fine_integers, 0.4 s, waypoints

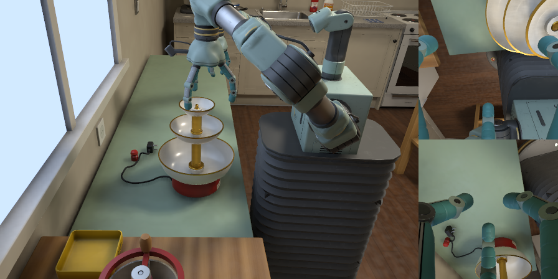R 406 -304 264, 0 0 -100, -72 70 0, 41, tips 0 -29 146, 25 14 147, -25 15 146. L 413 240 381, 0 0 -100, 48 -88 0, 124, tips 0 70 146, 61 -35 147, -61 -35 146. Base. Camera 362 1081 733, 4 -87 -50, -100 -6 3
40626,-30390,26438,12245,-28907,-34,4131,0,-2867,14646,2507,1422,14664,-2450,1451,14645,41337,24003,38069,30433,7736,9,12414,0,6982,14639,6103,-3504,14668,-6057,-3512,14625,0,0,0

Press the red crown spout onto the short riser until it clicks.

40614,-30527,26400,12249,-28913,-54,4175,0,-2884,14648,2532,1450,14674,-2477,1479,14655,41315,23850,38149,30447,7706,12,12440,0,6987,14639,6117,-3537,14626,-6157,-3509,14603,135,-3895,2023
